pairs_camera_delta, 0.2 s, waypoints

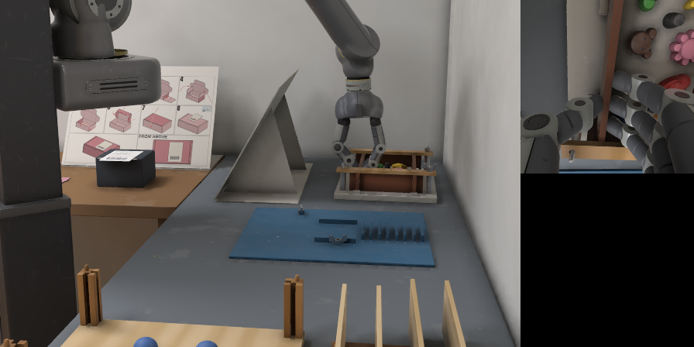R 240 -22 1779, 6 98 21, 99 -3 -14, 2, tips 0 -15 175, 30 12 177, 0 10 177, -30 9 177. Base. Camera 453, -1 -97 -23

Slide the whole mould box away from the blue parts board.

position x=+2 y=+0 z=+2 rotation rx=+0.2 ry=-0.2 rz=-0.5 grip=-2 thumb thumb_x=+0 thumb_y=+20 thumb_z=-9 index index_x=+0 index_y=-11 index_z=-4 middle middle_x=+0 middle_y=-8 middle_z=-4 ring ring_x=+0 ring_y=-8 ring_z=-4 | base forward=+0 left=+0 turn_left=+0.0
